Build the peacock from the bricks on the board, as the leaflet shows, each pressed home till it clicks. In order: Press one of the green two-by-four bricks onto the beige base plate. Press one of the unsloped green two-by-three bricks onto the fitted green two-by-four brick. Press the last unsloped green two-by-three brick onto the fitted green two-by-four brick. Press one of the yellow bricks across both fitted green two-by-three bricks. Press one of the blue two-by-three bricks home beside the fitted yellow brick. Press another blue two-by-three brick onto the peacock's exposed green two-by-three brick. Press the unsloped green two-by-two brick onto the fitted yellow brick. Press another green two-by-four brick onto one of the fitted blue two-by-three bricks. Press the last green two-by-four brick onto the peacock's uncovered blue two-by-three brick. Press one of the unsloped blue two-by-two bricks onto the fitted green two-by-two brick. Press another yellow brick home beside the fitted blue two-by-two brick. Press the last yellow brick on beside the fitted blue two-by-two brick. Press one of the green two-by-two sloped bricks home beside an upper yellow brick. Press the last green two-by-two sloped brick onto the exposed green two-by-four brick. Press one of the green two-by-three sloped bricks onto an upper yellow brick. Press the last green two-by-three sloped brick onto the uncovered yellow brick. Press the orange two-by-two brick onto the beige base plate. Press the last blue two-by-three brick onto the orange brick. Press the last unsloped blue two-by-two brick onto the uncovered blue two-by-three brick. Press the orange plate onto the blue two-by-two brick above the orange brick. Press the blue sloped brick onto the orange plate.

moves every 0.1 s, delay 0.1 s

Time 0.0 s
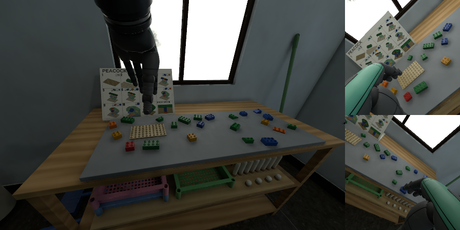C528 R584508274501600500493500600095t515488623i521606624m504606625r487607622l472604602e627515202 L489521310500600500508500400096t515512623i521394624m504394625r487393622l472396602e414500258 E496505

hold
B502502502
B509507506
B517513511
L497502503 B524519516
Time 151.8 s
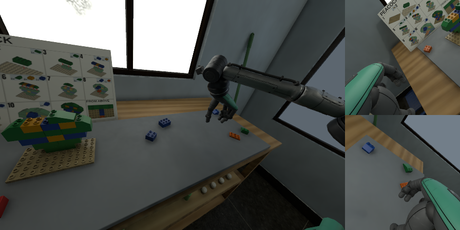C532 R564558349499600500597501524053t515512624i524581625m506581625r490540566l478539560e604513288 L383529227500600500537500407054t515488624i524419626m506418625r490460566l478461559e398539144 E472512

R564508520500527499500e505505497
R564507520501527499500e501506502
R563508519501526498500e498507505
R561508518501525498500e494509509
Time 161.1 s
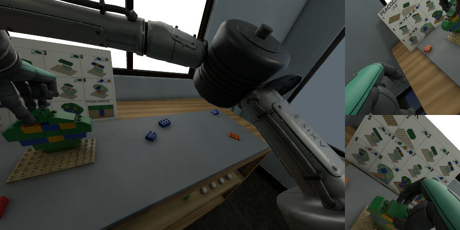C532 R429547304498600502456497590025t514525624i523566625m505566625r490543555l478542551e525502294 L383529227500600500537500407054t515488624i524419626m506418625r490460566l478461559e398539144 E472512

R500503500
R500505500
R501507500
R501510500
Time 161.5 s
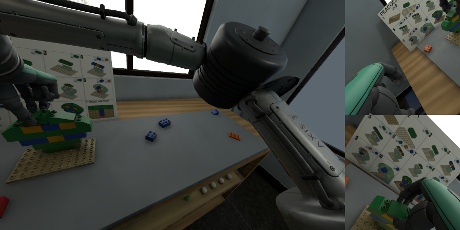C532 R429548304498600503456497590025t514525624i523566625m505566625r490543555l478542551e525503294 L383529227500600500537500407054t515488624i524419626m506418625r490460566l478461559e398539144 E472512

R501512501500499499500
hold
hold
hold
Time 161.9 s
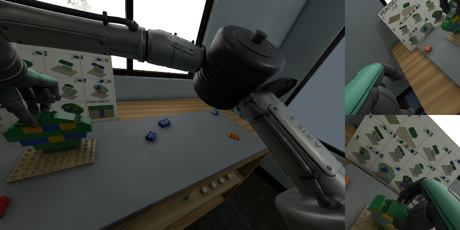C532 R429549304498600503455496589025t514525624i523566625m505566625r490543555l478542551e525504295 L382529227500600500537500407054t515488624i524419626m506418625r490460566l478461559e398539145 E472512

hold
R501510501t504534487i498483495m500483493
R501511501499500498500t505535486i498483494
hold
R500512501t504536486
R500513501499500498500
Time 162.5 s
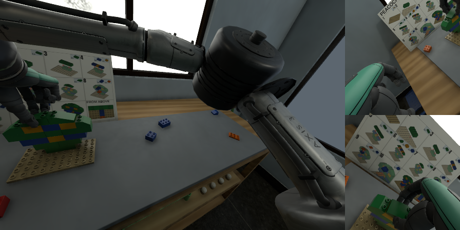C532 R429549304498600502455497589025t515526624i524566625m506566625r490543555l478542551e525504295 L382529227500600500537500407054t515488624i524419626m506418625r490460566l478461559e398539145 E472512

R501514501499499498500
hold
hold
R501508501500500499500t503528491i498487497m499487495
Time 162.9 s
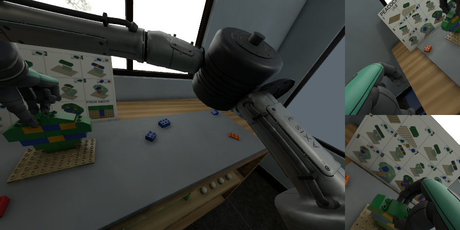C532 R429549305499600502454498589025t515526624i524566625m506565625r490543555l478542551e525504295 L382529227500600500537501407054t515488624i524419626m506418625r490460566l478461559e398539145 E472512

R501503500500500500500t501510498i499496499m500495499 L499501503
R501501500t500499500i500501500m500501500 L500504509500498499500
R501499500t500499500 L502508517500496499500
R502493500t500499500i500502500m500502500e501495498 L504516531501494499500
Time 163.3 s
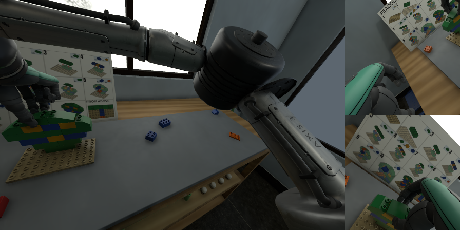C532 R429549304499600502454498589029t515523624i524568625m507567625r490543555l478542551e526504295 L383530230501600500540500408054t515488624i524419626m506418625r490460566l478461559e397538145 E472512

R506486500t500498500i500502500m500502500e506491498 L505524544501491498500
R519480502t500495500i500506500m500506500r500499502l500499501e520489503 L506528551502488498500
R535480504500499500500t500490500i500511501m500511500r500499504l501497503e533489508 L507530555502487498500
R551484507t500490500i500511500m500512500r500498507l500499504 L508530557502488498500
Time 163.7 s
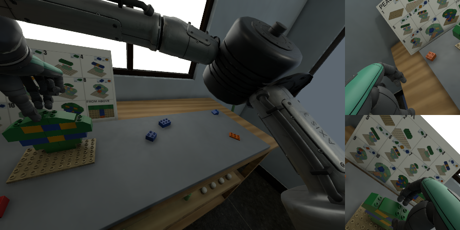C532 R440541305498600502454497588044t515517624i524576625m507576625r490541558l478540552e534499296 L386543254504600502556500417054t515488624i524419626m506418625r490460566l478461559e392533154 E472512

R561491508499499499500i500507500m500508500l501498504 L507531557503488498500
R565493508t500497500i500503500l501499505e564502510 L507531557503487498500
R567494508499499499500r500500502l500500503e565504504 L507531556502487498500e490488547
R567494508r500500502l500500503e566509500 L507530553502488499500e493489548
